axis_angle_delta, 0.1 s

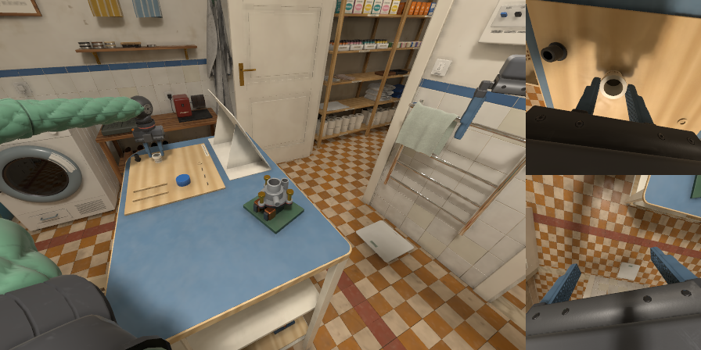R 598 -188 1215, 0 0 -100, 24 97 0, 110. L 662 832 901, 0 0 -100, 67 -74 0, 40. Base. Head 26 36. Camera 139 42 1372, 73 35 -59, 44 -90 0

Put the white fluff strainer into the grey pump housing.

right position: 0.0 0.0 0.0
left position: 0.0 0.0 1.2; gripper: 3.8
base: 0.0 0.0 0.0
